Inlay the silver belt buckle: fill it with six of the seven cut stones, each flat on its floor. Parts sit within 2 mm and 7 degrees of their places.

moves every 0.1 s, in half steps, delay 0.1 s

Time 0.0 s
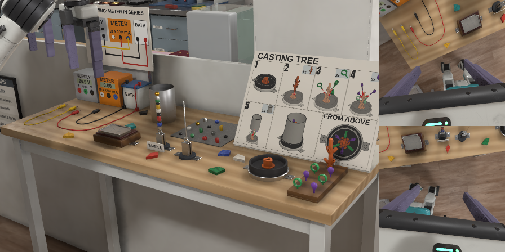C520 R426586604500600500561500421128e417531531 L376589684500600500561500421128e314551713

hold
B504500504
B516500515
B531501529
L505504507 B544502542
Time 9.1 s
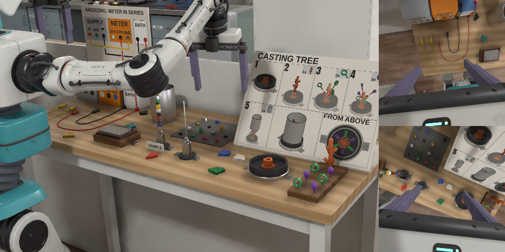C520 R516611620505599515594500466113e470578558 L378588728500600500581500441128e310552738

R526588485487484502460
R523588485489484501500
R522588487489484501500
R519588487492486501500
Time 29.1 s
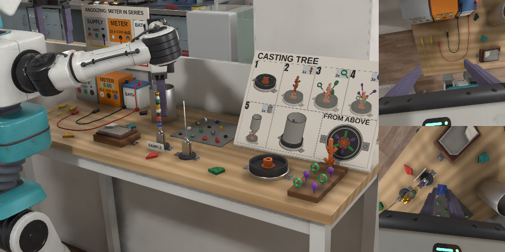C520 R469638663501600500490500600030e479568589 L378588728500600500581500441128e310551738

R421510503500430503500
R416514499502432501500
R413518497500436500500e500494534
R422520496499448502500e499490536
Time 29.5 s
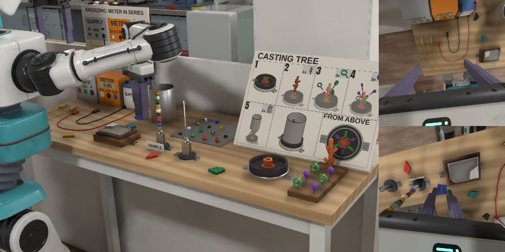C520 R451640664500600500440500580030e479567594 L378588728500600500581500441128e310551738

R434522494500464503500e497494531
R454522495500480503500
R474518496
R490512499
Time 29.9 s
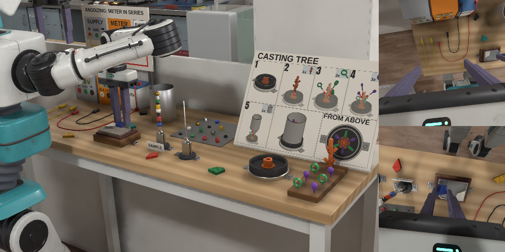C520 R437645663500600500419500559030e479566602 L378588728500600500581500441128e310552738

R497508500
hold
hold
hold
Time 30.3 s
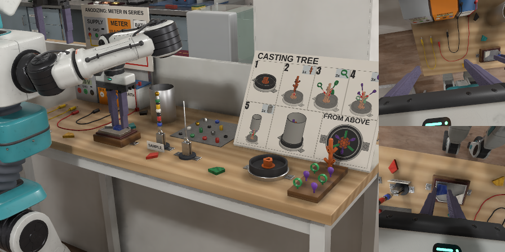C520 R435647663500600500419500559030e479566603 L378588728500600500581500441128e310552738

R501502498
R501504498
R500508500
R500510500
R500510500
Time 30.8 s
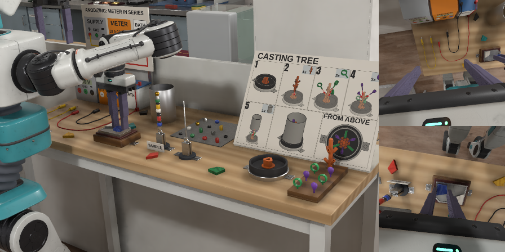C520 R436648662499600499419500559030e479567603 L378588728500600500581500441128e310552738

R500510500
R501506498
R501504498
R501504498
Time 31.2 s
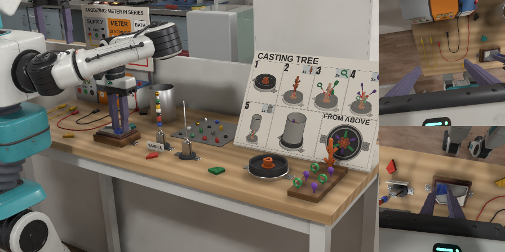C520 R436650662500600500419500559030e479568603 L378588728500600500581500441128e310552738

hold
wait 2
R500500500500500500510
R500500500500500500505
hold
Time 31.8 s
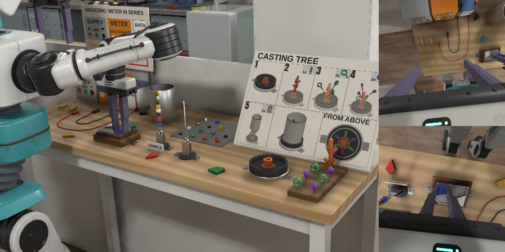C520 R436650662499600500420500559030e479568603 L378588728500600500581500441128e310552738

hold
hold
hold
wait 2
R500490500
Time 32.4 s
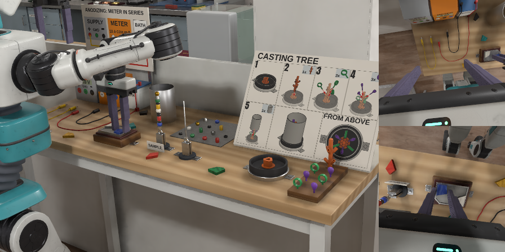C520 R436650662499600500420500559035e479568603 L378588728500600500581500441128e310552738

R502480504500500500519
R504476527500504500500
R507478551500508500500
R510484574500512500500
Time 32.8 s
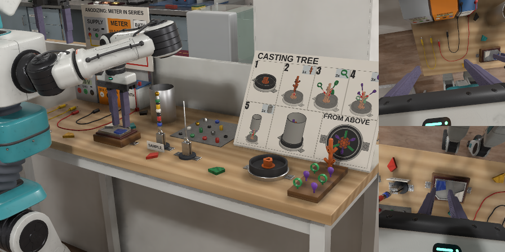C520 R436646666500600500421500561044e479567604 L378588728500600500581500441128e310552738

R512492587500516500500e484486568
R513502590500520500500
R513508590501520498500
R510520574501514498500
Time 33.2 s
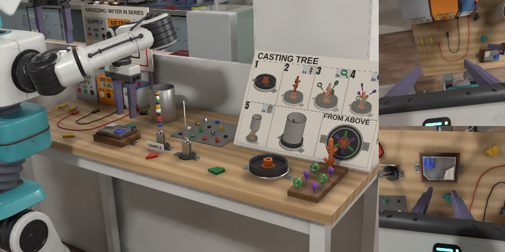C520 R439645685499600499429500571054e475564618 L378588728500600500581500441128e310551738

R507530556503510500500
R504530532
R502524513
R502514501
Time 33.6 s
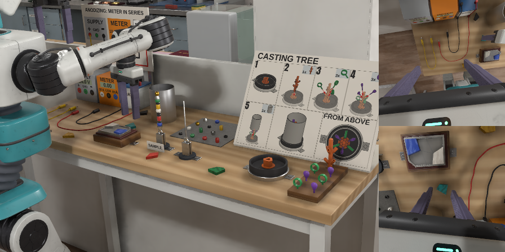C520 R441651695499600500434500575054e472568629 L378588728500600500581500441128e310551738

R500508500500500500500
R500504500
hold
hold
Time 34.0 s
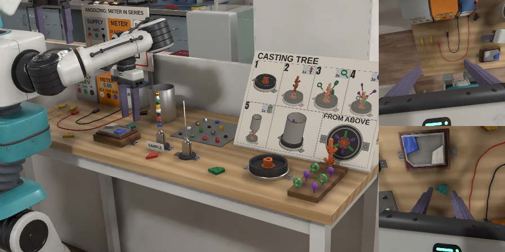C520 R441652695499600500434500575054e472569629 L378588728500600500581500441128e310551738

R502512501
R502522501e499504504
R501526498
R500524500500500500488
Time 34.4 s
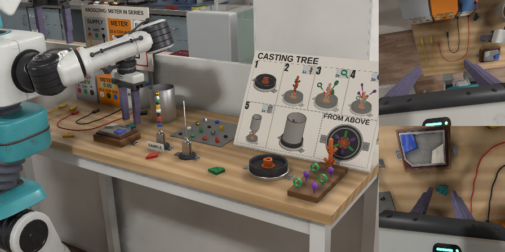C520 R441656695499600500434500575054e472570630 L378588728500600500581500441128e310551738

R500518500
R500510500
hold
hold
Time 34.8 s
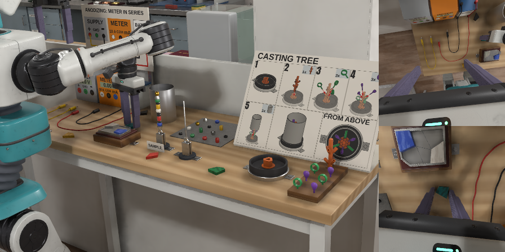C520 R441659695499600499434500575042e472571630 L378588728500600500581500441128e310551738

hold
R502500501500500500460
R500500500500500500460
R500500500500500500490
R500500500500500500490
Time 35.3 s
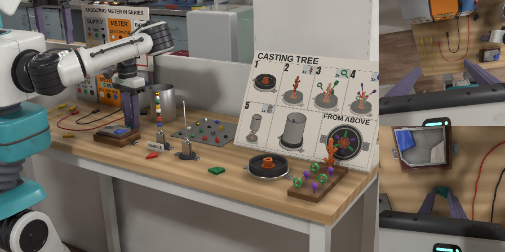C520 R441659695499600499434500575035e472572630 L378588728500600500581500441128e310551738

R500500500500500500490
hold
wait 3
R500488500
R500474500500504500500
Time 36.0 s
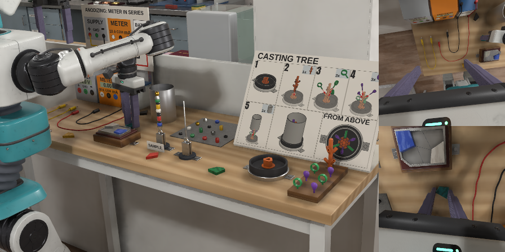C520 R441659695499600499434500575035e472572630 L378588728500600500581500441128e310551738

R498462499500522500500
R495458493500544500500
R492456488500562500500e498468487
R489458482498572499500e497462485
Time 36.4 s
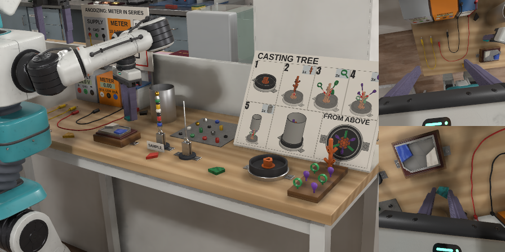C520 R440650694500600500453500588035e473568628 L378588728500600500581500441128e310551738

R487464478498578499500e498472487
R484474476499580502500e500478484
R482480474499580502500e500480484
R482484472499580502500e497478485
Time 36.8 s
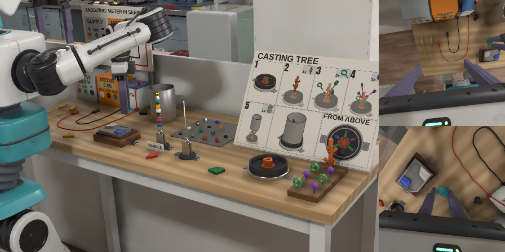C520 R437643689499600500510500600035e472562625 L378588728500600500581500441128e310551738

R482488472498580499500e497476485
R481490470498580499500e499480486
R481494470500580500500e499482486
R481498470499580502500e497482485
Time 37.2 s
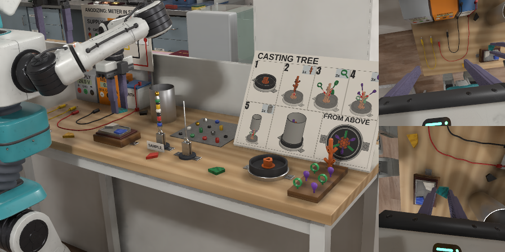C520 R433641683500600500565500576035e472557622 L378588728500600500581500441128e310551738

R479498469499578502500e496482486
R479500466499578502500e496482486
R476504464500580500500
R476508464498578499500
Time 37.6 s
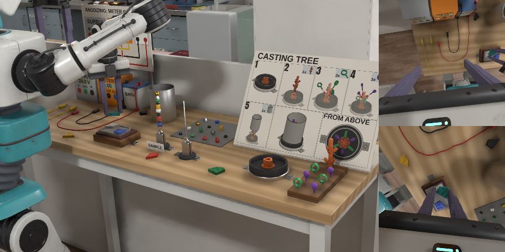C520 R428641676500600500597500526035e471553618 L378588728500600500581500441128e310551738

R476512464499568502500
R479518466499556502500
R485522477500532500500e497496500
R492522488500510500500e498498506
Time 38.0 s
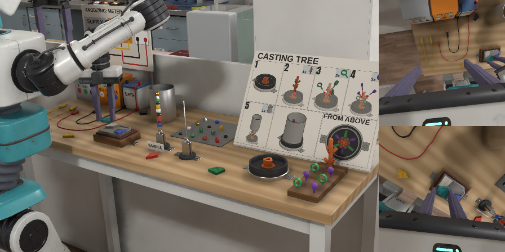C520 R423644668500600500598500480035e471551616 L378588728500600500581500441128e310551738

R497514497
R500508500
hold
R500502500
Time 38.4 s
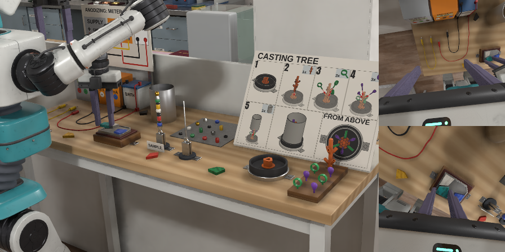C520 R423647668500600500598500478035e471551617 L378588728500600500581500441128e310551738

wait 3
R500502500
R500504500
R500508500
R500508500
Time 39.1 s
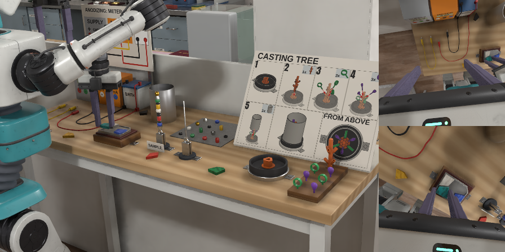C520 R423648668500600500598500478035e471551618 L378588728500600500581500441128e310551738

R500506500
R502504501
R502506501
R500506500
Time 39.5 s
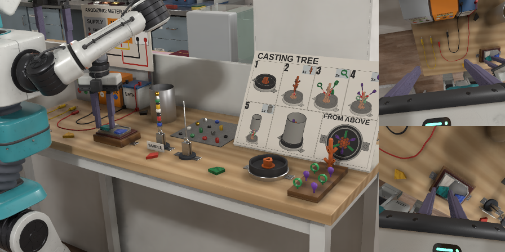C520 R423649668500600500598500478035e471552618 L378588728500600500581500441128e310551738

R497506500
R494504500
R496502499
R498502499
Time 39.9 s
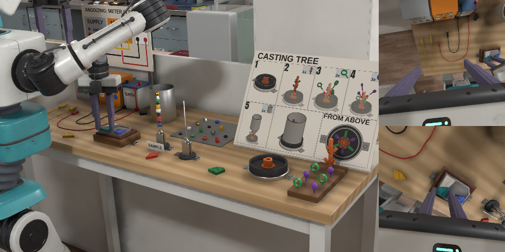C520 R422650668500600500598500478035e471552619 L378588728500600500581500441128e310551738

hold
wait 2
R498500499500500500510
R498500499500500500506
hold
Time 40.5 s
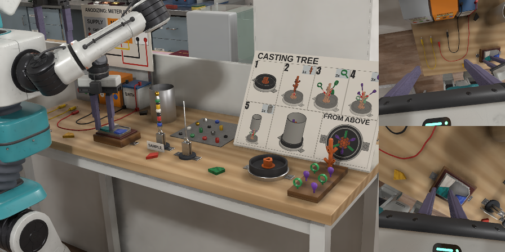C520 R422650668500600500598500478035e471552619 L378588728500600500581500441128e310551738

hold
hold
hold
hold
hold
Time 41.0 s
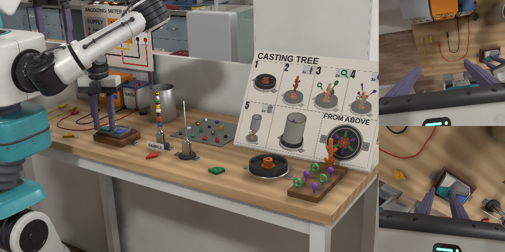C520 R422650668500600500598500478041e471552619 L378588728500600500581500441128e310551738

R503490500
R508478494500498500513
R526476475500496500500
R547482454500492500500
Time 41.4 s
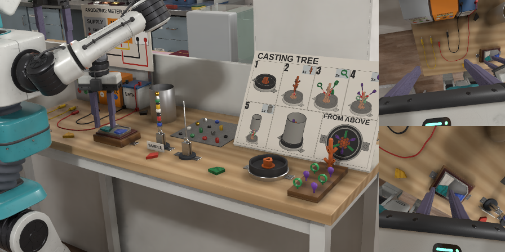C520 R423647667500600500598500479041e471552617 L378588728500600500581500441128e310551738

R565486437500486500500e523520390
R574488426500482500500e521542371
R576490420498478499500e516568364
R575490419498476499500e501574364
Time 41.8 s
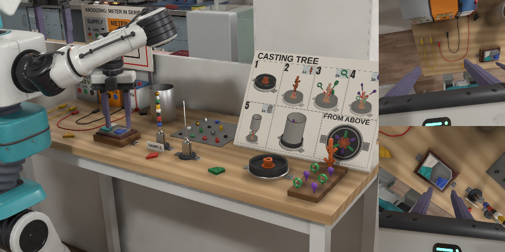C520 R438644652499600501600501490054e476557593 L378588728500600500581500441128e310552738

R573488418498474499500e484584371
R573488418497472497500
R576488417497470497500
R577490419497470497500
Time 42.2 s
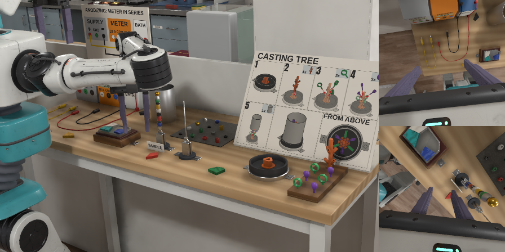C520 R453642634499600501599501511054e473576564 L378588728500600500581500441128e310552738

R579494420497470497500
R582496425498470499500
R587502429498470499500
R590508435497472497500e469518471
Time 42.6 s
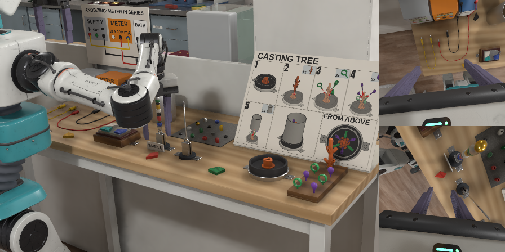C520 R470640618498600501594501533054e462592547 L378588728500600500581500441128e310552738

R595514442497474497500e480500480
R598518447497474497500
R600522448498476496500
R598526453500478497500
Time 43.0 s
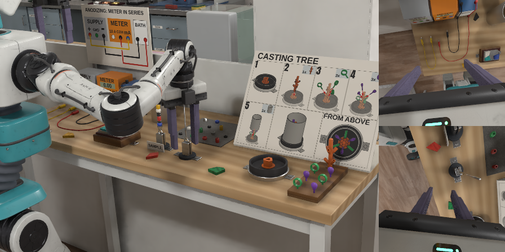C520 R490644605498600500586501551054e456595541 L378588728500600500581500441128e310552738

R588528462500484497500
R572528472498488496500
R550524482e509496508
R529518491e506504508
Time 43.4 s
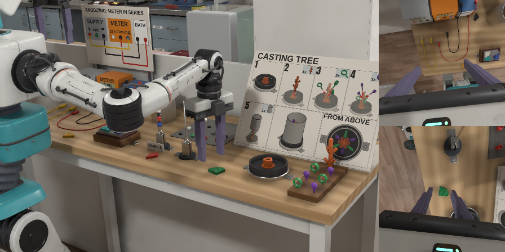C520 R507650597499600500579501561054e457593542 L378588728500600500581500441128e310552738

R514512496e502500501
R506506500e500498500
R500504500
R502500501500500500500
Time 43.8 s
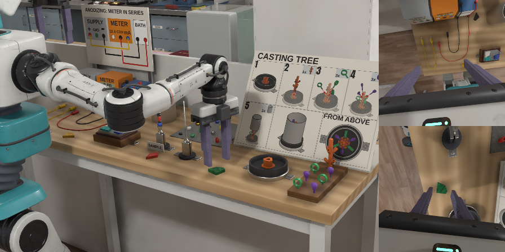C520 R510652596500600500579500561054e458593543 L378588728500600500581500441128e310552738

hold
hold
R500512500
R499522502
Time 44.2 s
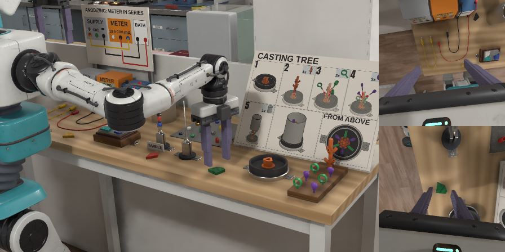C520 R510653596500600500579500561054e458593543 L378588728500600500581500441128e310551738

R500526500
R500524500500500500488
R500516500
R502508501
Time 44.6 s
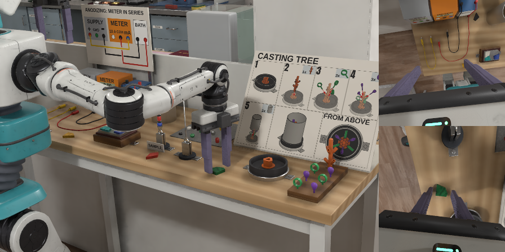C520 R509658596499600499579501561054e458593543 L378588728500600500581500441128e310551738

hold
hold
R500500500500500500460
R500500500500500500460
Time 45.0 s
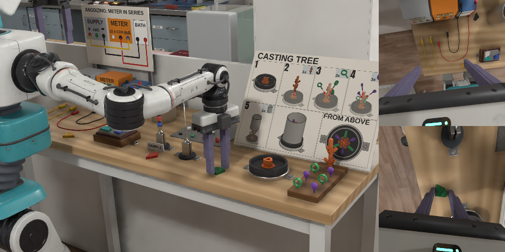C520 R510659597499600499579501561035e458593543 L378588728500600500581500441128e310551738

R500500500500500500490
R500500500500500500490
R500500500500500500490
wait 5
R499490502
R493476502
R477464509500504500500
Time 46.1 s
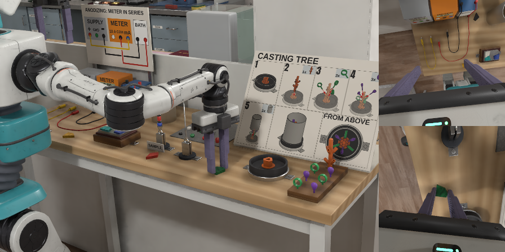C520 R510658597499600499579501561034e458593543 L378588728500600500581500441128e310551738

R458456519500510500500
R438452529500516500500e492510494
R423452537500522500500e495508496
R417458542500526503500e502502501
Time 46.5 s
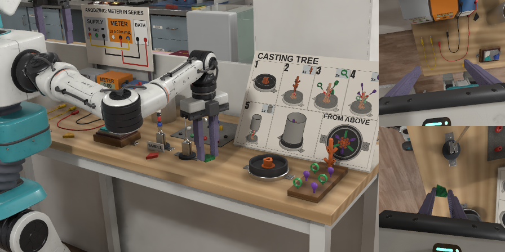C520 R501649601501600500584500555034e456594541 L378588728500600500581500441128e310552738

R414464545500528503500e508496506
R415474551500530503500e515488513
R417482558500532503500e524484521
R418488562500534503500
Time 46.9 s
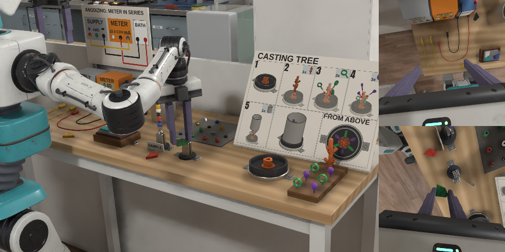C520 R483641611501600500593499536034e458593543 L378588728500600500581500441128e310551738

R422494567500536503500
R425500573500536503500
R428502575500534503500
R432506579503534503500
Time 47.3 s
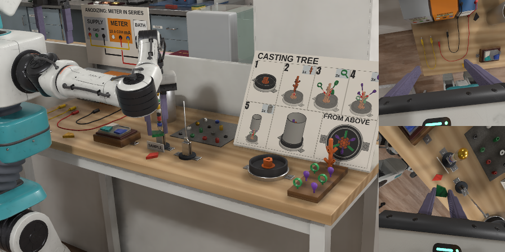C520 R466639625501600499599499510034e466586552 L378588728500600500581500441128e310552738

R437508583503534503500e541442590
R440508586500532503500
R442508587502530501500
R443512588503528503500
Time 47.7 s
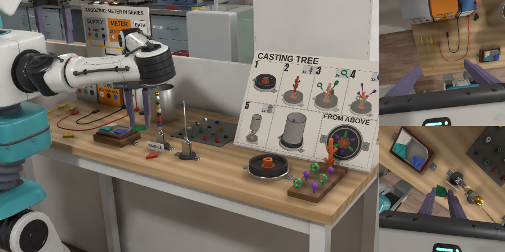C520 R453640642500600499599499486034e476573572 L378588728500600500581500441128e310551738

R446514588503524503500
R454516579502518501500e501470603
R464516567502514501500e494478587
R477516546
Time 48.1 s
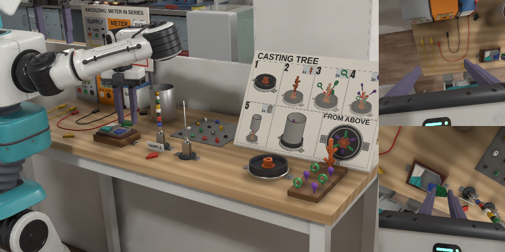C520 R442643660500600499595499468034e479565597 L378588728500600500581500441128e310552738

R486516525
R492512512
R499508504
hold
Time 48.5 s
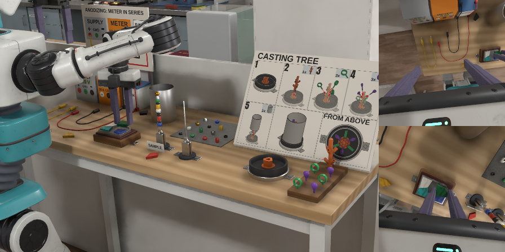C520 R438646667500600499594500465034e478564605 L378588728500600500581500441128e310551738

hold
R500500500
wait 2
R499502502
R499504502500502500500
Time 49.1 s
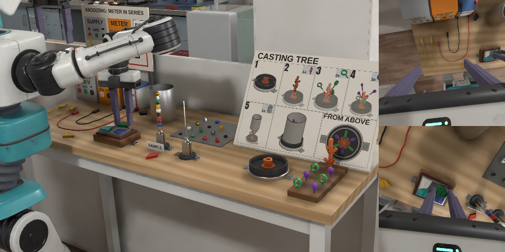C520 R438647667499600500594500465034e478565605 L378588728500600500581500441128e310551738

R499508502
R498510499
R498508499
R500504497
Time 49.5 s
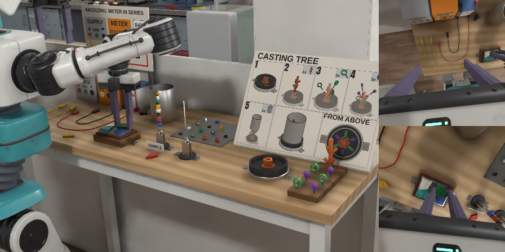C520 R438649667500600500593500464034e478565606 L378588728500600500581500441128e310551738

R500504497
R500506500
R503506500
R504504501
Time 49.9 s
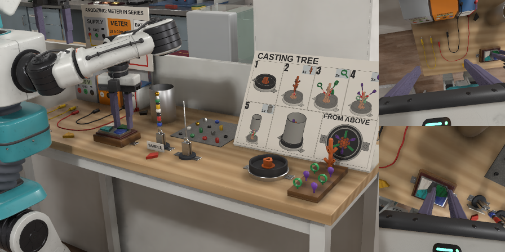C520 R438650667499600500593500464034e478566606 L378588728500600500581500441128e310551738

R503502500
R501502498
hold
hold
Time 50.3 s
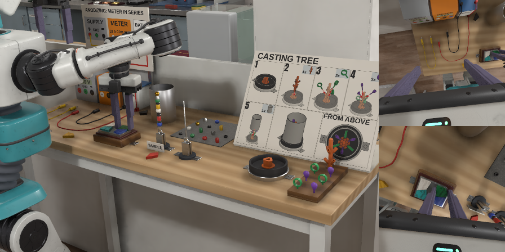C520 R438650667499600500593501465034e478566606 L378588728500600500581500441128e310551738

R500502500500500500510
R500502500500500500506
hold
hold
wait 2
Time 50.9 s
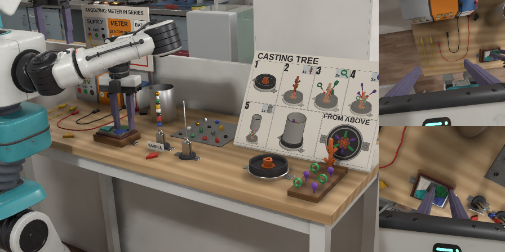C520 R438651667499600500593501464040e478566605 L378588728500600500581500441128e310551738

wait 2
R502488501
R502478507500500500504
R507478532500506500500
R509486560500514500500
